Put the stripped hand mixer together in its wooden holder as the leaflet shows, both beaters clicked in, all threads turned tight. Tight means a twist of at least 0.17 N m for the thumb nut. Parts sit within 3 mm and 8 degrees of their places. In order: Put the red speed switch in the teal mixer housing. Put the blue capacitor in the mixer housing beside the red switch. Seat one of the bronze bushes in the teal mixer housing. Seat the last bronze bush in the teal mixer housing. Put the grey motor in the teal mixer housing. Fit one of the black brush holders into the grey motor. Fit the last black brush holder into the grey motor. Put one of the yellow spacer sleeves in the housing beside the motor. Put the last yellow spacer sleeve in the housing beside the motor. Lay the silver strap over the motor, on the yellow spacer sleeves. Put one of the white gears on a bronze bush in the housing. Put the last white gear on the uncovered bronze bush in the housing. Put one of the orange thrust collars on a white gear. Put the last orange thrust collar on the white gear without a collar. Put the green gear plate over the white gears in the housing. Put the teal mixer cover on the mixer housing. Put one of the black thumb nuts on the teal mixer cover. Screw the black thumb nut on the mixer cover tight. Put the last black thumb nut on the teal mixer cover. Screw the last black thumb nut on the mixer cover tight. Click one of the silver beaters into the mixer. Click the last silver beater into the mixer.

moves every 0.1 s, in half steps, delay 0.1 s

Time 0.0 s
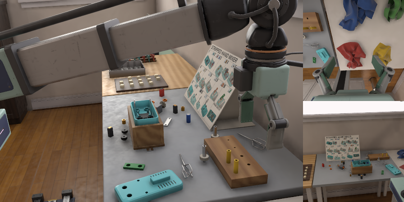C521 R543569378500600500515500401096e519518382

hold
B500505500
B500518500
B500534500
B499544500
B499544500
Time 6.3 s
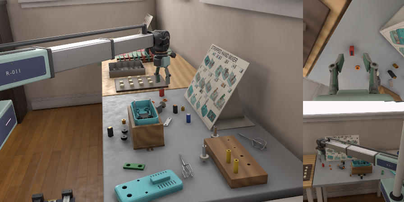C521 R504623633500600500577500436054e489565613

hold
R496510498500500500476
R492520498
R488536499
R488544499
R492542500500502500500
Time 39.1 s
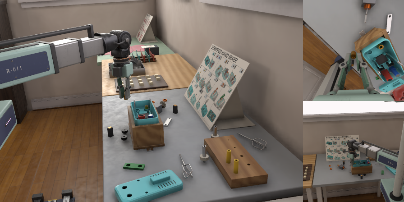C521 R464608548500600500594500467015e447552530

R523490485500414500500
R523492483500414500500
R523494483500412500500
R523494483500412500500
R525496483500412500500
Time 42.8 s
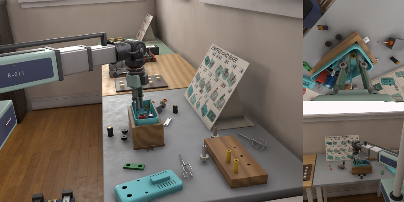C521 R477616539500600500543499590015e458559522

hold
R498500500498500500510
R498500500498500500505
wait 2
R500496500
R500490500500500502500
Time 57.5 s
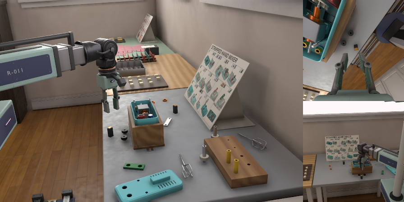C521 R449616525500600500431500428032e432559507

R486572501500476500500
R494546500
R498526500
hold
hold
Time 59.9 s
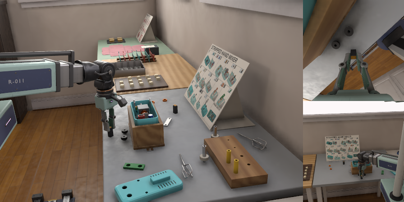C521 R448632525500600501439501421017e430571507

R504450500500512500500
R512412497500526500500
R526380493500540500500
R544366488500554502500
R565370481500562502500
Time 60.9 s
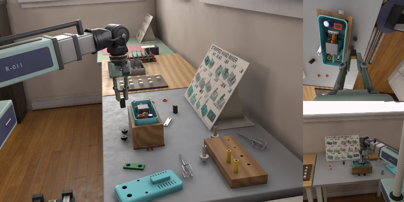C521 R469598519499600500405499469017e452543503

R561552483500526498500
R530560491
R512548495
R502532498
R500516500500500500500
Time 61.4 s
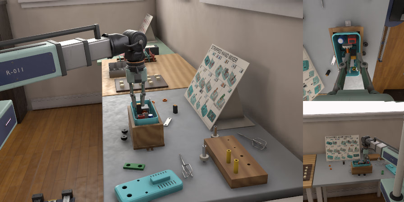C521 R479606516500600500401500484017e458550501

hold
R500502500
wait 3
R500502502
R500506502
R500510502
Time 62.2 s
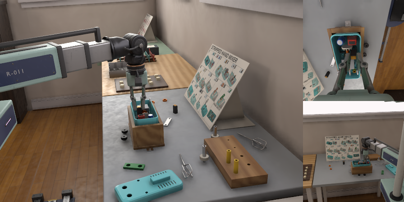C521 R479608516500600500401500484017e458552501

R500514500
R500514500
R498514500
R500512500
hold
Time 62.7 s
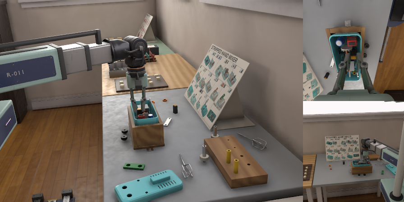C521 R479610516500600500401500484017e458554501

R500504500
hold
hold
R500500500500500500510
R500500500500500500504
hold
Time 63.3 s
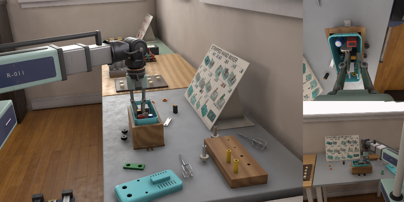C521 R479611516500600500401500484018e458554501

hold
hold
hold
R500492500
R500476500
R511452518500486500500
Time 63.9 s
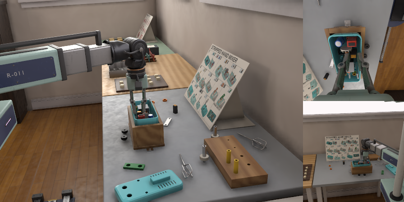C521 R479611516500600500401500484021e458553501

R528428547500464500500
R548424580500440500500
R563440603500422500500
R567466611500412500511
R569486611500408500500
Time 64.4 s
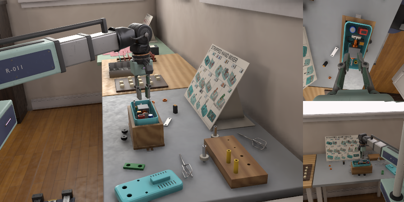C521 R486598528500600500412500453021e468543515

R565500605500408500500
R563508601500408500500
R560516597500408500500
R558522597500408500500
R558532597500408500500
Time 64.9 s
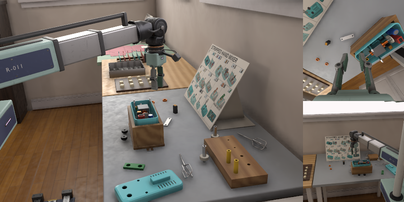C521 R498598547500600500452500412032e479543531

R558540595502408500500
R558554593502408500500
R556568590502410500500
R550584582500416498500
R539596566500426498500
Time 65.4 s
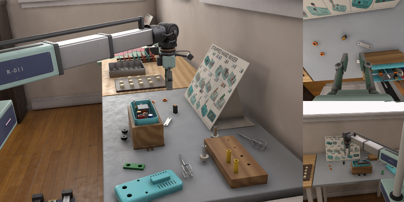C521 R511609568499600500521500402032e494554553

R528592545500442498500
R515580523500460500500
R507558512500476500500
R502536504
hold
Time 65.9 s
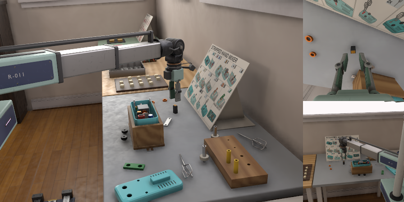C521 R516624575500600500551500414032e498566559

hold
hold
hold
R500506500
R500514500
R500524500
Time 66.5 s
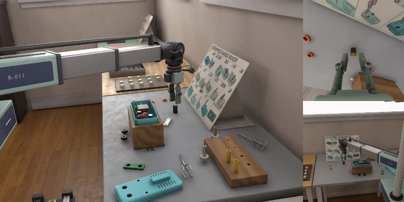C521 R516627575500600500553500415032e498568559

R500530500
R500526500
R500520500
R500510500502498500500
R500506500
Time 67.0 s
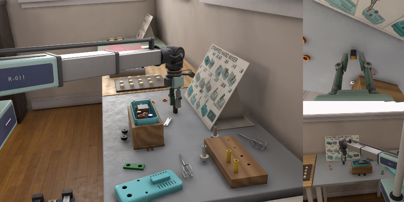C521 R516632575500600500553500415032e498573559

hold
R500500500500500500500
R500500500
hold
R500500500500500500478
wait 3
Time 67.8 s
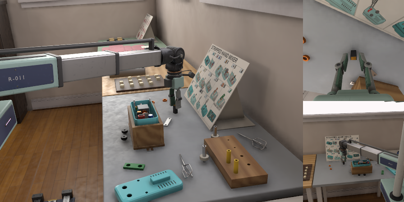C521 R516632575500600500553500416029e498573558

hold
hold
R500492500
R500476498500498500492
R498444492500488500500
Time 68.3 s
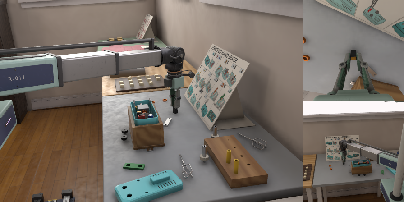C521 R516632575500600500554500416017e498573558

R493406482500474500500
R484376463500460500500
R473364441498448500500
R462370418498438500500
R451386398500432500500
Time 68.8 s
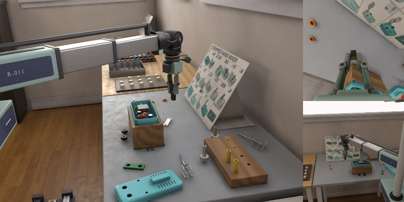C521 R513611569500600500571500430017e495557554

R445406380500426500500
R438424369500424500500
R436442361498424500500
R433462357498426500500
R433484355498432500500
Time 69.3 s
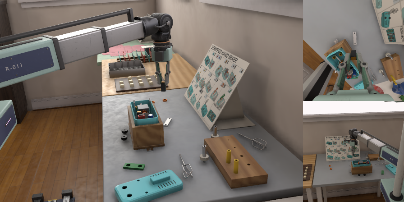C521 R502594544500600500597500474017e483540531

R433508357500438500500
R442534376500448500500
R456562408500460500500
R473574443498474500500
R487572473
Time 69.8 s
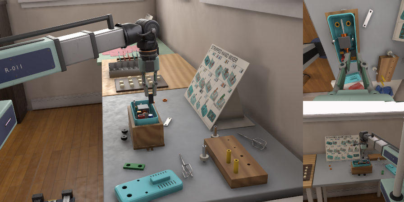C521 R489600518500600501599500514017e468545504

R496554490498494500500
R500534498
hold
R500506500
hold
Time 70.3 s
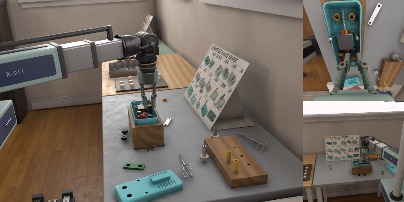C521 R489607517500600500599500516017e468551504

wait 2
R500502500
R500504500
R500506500
R500510500
R500512500
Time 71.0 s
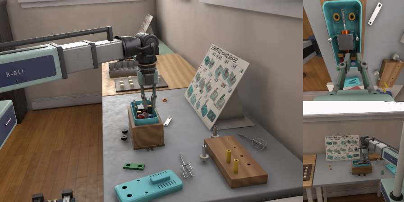C521 R489608517500600500599500516017e468552504

R500514500
R500514500
R500514500
hold
hold
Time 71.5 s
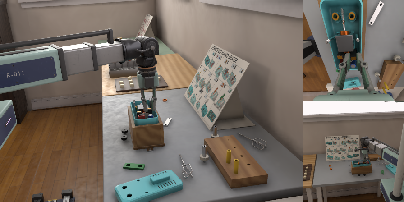C521 R489611517500600500599500516017e468554504

hold
R500502500500500500510
R500502500500500500505
hold
hold
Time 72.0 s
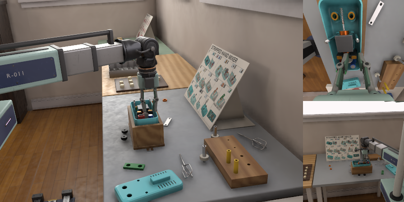C521 R489611517500600500599500516022e468554504

hold
R502492498
R504476496
R523456477
R552438450
R582438420
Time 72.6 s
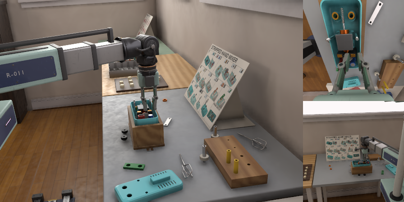C521 R489608516500600500599500516022e468552503

R604450401500500500505
R615466391
R619480386
R621492384500500500500
R621502382
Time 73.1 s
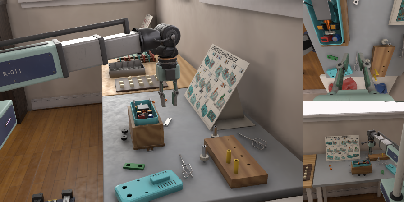C521 R511599495500600500599500516027e491543484

R621512382
R621522384
R617534389
R613546393
R598560403
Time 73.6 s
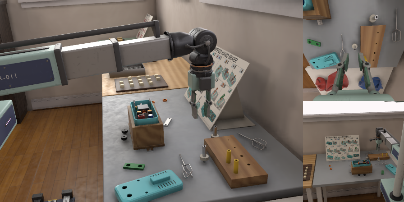C521 R535602472500600501599500516027e514547464

R580570420
R556572445
R533566468
R515550485
R506530494
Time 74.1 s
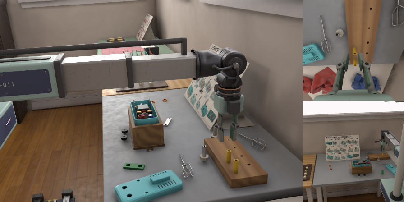C521 R549614459500600501599500516027e524557455

R502514498
R500506500
hold
hold
hold
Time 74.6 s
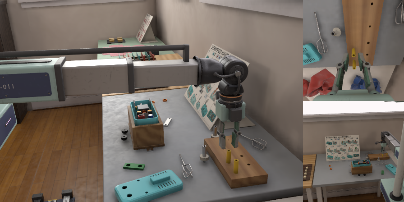C521 R549618458500600500599500516027e525561455

R500506502
R500512504
R500520504
R500524504
R500522502
R500518500
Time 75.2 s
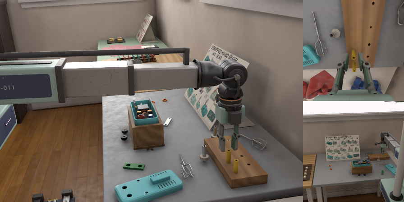C521 R549622459500600500599500516027e525564455

hold
hold
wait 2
R500500500500500500481
hold
hold
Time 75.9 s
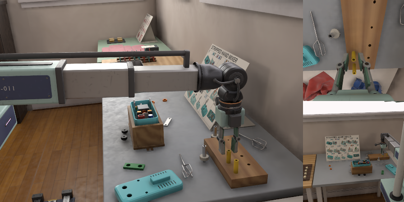C521 R549623458500600500599500516027e525565455

hold
hold
hold
R500492500500500500495
R500478500
R492446508500506500500
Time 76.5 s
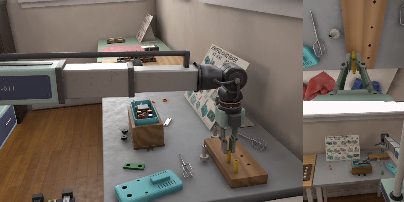C521 R549623458500600500599500516012e525565455

R483406521500520500500
R464382544500536500500
R443378569500552500500
R424394594500564500500
R411412608500572500500
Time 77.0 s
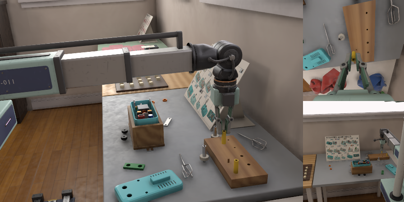C521 R545606464500600500600500500012e520550460

R401430619500578502500
R397444623500584502500
R396454627500586502500
R394464629500588500500
R394470629502588500500
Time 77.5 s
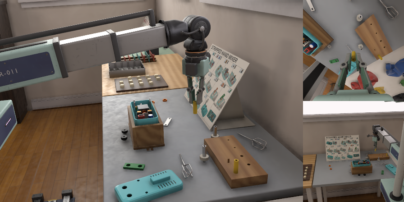C521 R524590490500600499582500443012e498536485

R392480629502586500500
R394488629502580500500
R394496629502574500500
R401504621502564502500
R411514608502552502500
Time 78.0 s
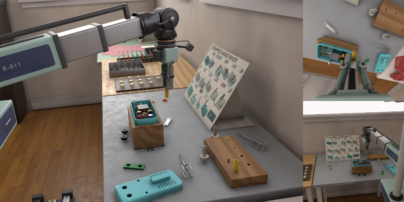C521 R504587514501600500544499410012e483534502

R430524583500540502500
R453534558500526500500
R473534533500516500500
R489526515
R496516504
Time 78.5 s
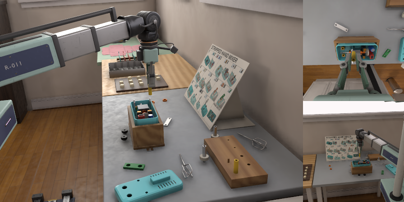C521 R491592531500600499518499402012e471538516

hold
hold
R500500500
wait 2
R500500500502500500500
R502502500
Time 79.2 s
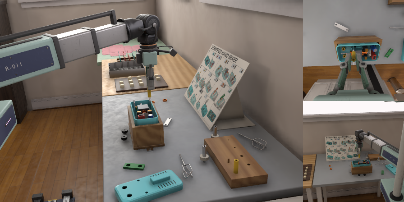C521 R490594531500600500516500401012e471539516

R502506500504500500500
R502510500
R500514500
R500514500
R500516500
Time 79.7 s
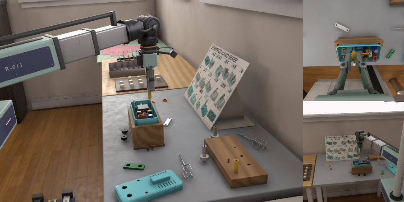C521 R491595531500600502516502401012e471541515

R500516500
R500516498
R500516498
R500514500
R500514500
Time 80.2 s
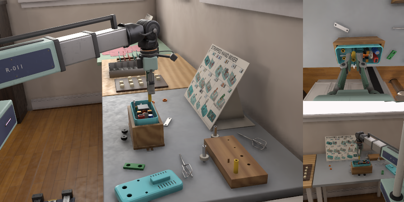C521 R491598531500600502516502401012e471543515

R500514500
R500516500
R500516500
R500516500
R500516500
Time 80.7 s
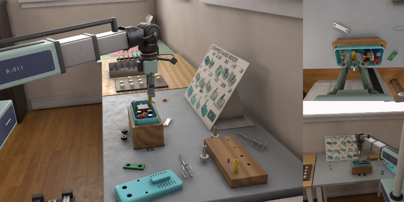C521 R491601531500600502516502401012e471546515

R500516500
R500516500
R500514500
R500514500
R500514500
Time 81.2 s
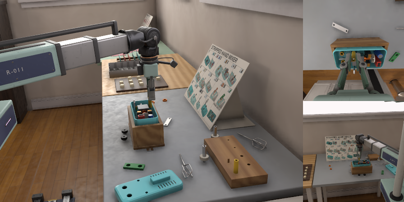C521 R491605531500600502516502401012e471549515

R500516500
R500516500
R500516500
R500516500
R500514500
